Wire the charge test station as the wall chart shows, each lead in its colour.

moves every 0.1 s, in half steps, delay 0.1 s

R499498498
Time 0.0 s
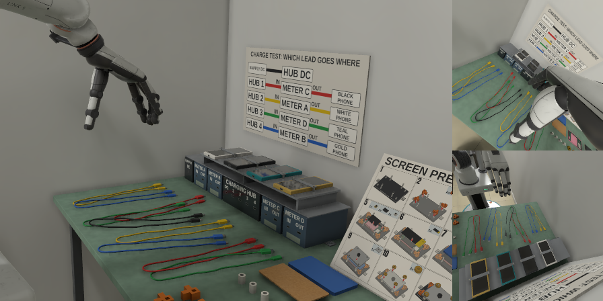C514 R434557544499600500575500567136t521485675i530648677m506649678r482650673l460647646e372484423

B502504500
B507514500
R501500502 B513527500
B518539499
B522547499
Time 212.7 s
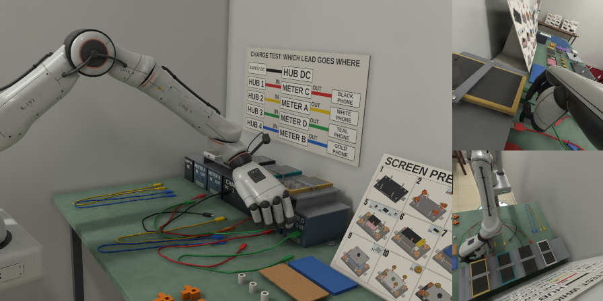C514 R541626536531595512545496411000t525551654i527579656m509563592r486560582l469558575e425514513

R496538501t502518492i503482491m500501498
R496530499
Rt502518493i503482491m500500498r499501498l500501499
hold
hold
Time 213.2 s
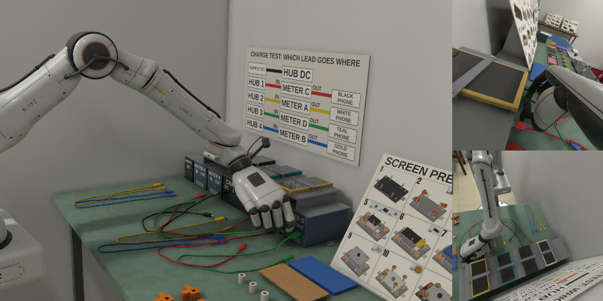C514 R541629536530595511545496411000t525552652i527579655m509564590r486561580l469559573e426515514

R498510499
R498502499t502514495i503486494
R499502498t501505498i501495498
R499502498t500500499i500500499
Rt500499499i499501499
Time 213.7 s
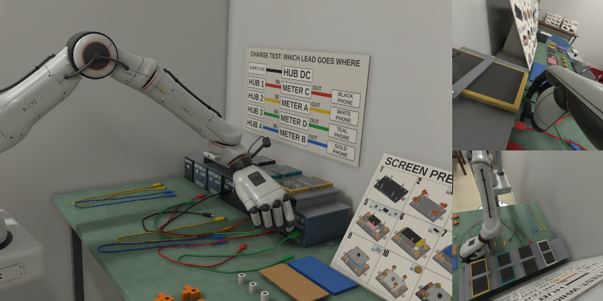C514 R541629536530595511545496411000t524551653i527579656m509564589r485561580l469559573e426515514

Rt500498499i499501499
Ri500502500
Rt500496501i499504500
Rt500496501
R498500499t500497500i499503500
Rt501501500i500502500
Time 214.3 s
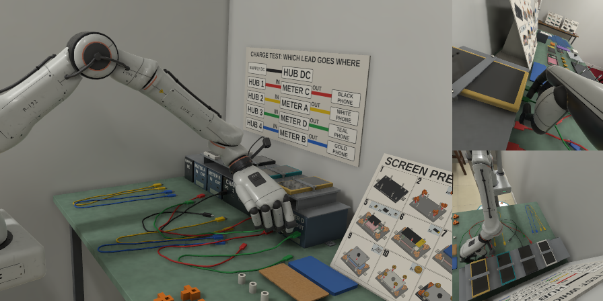C514 R541629536530595511545496411007t524546653i525584655m509564589r485561580l469559573e426515514

Rr501500500l499500500
Rt500502500
hold
Ri500499500
Rr499500500l501500500
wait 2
R499486498
R500472500501502502500
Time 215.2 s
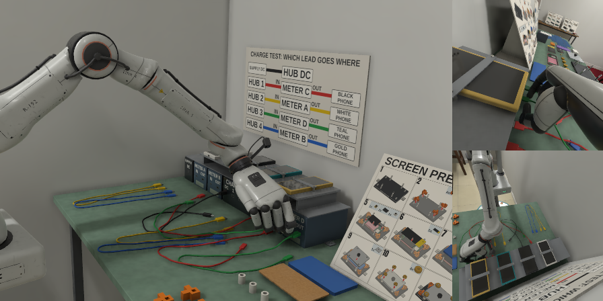C514 R541628536530595511545496411005t524548653i526585655m509564589r486561580l468559573e426515514

R500466500505504503500i499502501m500499505r500498503l501498503
R498472501505506505500t500499501i499503501m500499508r500498506l501498505
R498482501t500498501m500498510r500499505l502497507
Rt500498501m499500508r500498509l501499505
R499498498502500499500t500498501m499500507l500500504
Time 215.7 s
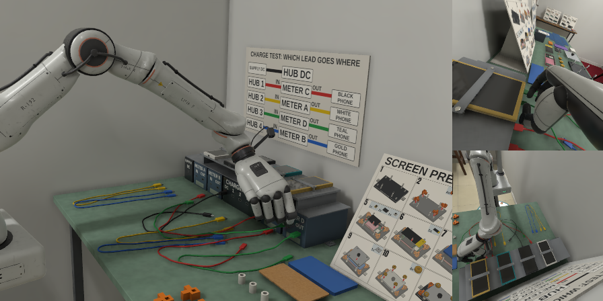C514 R541623537527595513542500409007t524547654i525587656m509562599r486559586l469556579e425513513

R499498498m500500503r500499506l500500502
Rm500500503r500500503l501500502
Rt500503500i500497500m500500502l501499503
Rt500505500i500495500l501499503
Rt500505500i501495500
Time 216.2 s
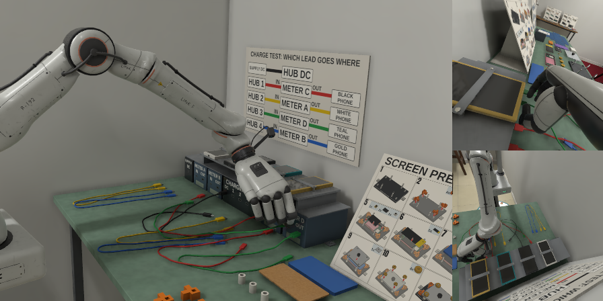C514 R541623537528595513542501409006t524547654i525587657m509561604r486557594l470556583e425513513

Ri501495500
Rt500502500i501495500
Rt500502500i500495500
Rt500503500i500495500
Rt500504500i500495500
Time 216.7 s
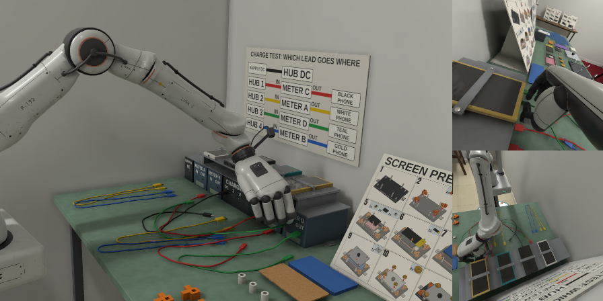C514 R541623537528595513542501409000t524552655i526579657m509561605r486557594l470555585e425513513

Rt500504500i501495500
Rt500504500
Rt500504500
Rt500504500
Rt501504498i501495497m500500499r500500499l500500499
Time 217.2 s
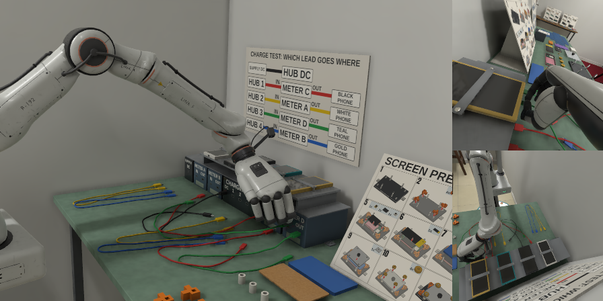C514 R541623537528595513542501409000t524557655i527575658m509562605r486557594l470555585e425513513

Rt500501498i500496498m500500496r500500496l501500496
Rm500500495
Rm500500495r500500496l501501496
Rm500500496r500501496
Rl500501498
R498502501i500499499r500501498
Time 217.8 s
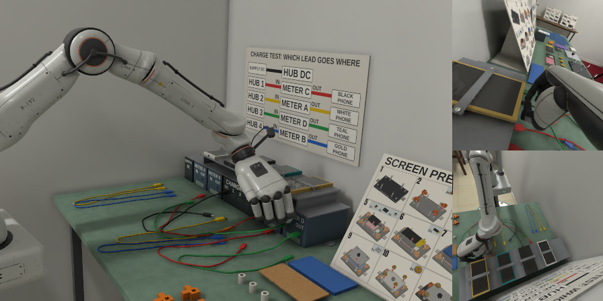C514 R541623537528595513542500409000t524556654i527573657m509562599r486557588l470556579e425513513

R498506501
R498508499
R498506499
R498508499
R498510501r499501499
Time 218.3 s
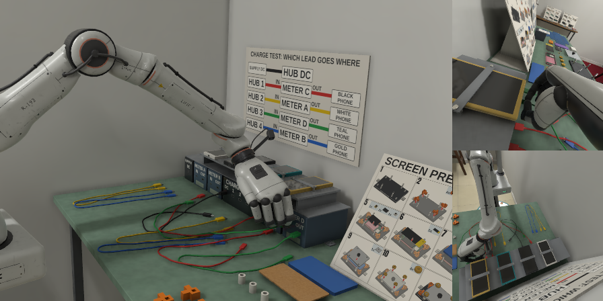C514 R541624537528595513542500409000t524556654i527574656m509562597r486558587l470557578e425514513

R498514499t501508497i501493496
R498518499t502514494i503487493m500501498r500501498l500501498
R496522499t503518492i504483491m500500496r500501496l500501497
R496526499m500500496l501501497
R496530499i503484492m500500496r500501496l501501497
